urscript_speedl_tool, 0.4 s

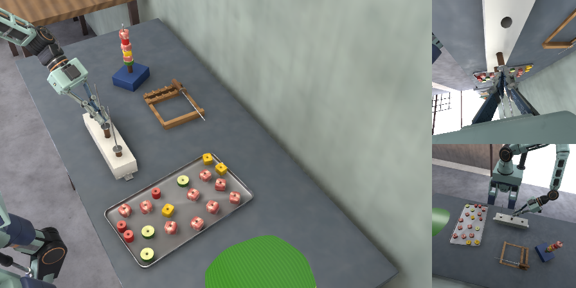R -339 917 964, 61 63 -48, 61 0 79, 3. Base. Camera 1042, 0 73 68, 100 -1 0

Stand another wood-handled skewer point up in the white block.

speedl(in_tool([0.019, 0.000, 0.016, 0.00, 0.00, 0.00]), a=5)
rq_move(255)
set_base([0.000, 0.000, 0.000])
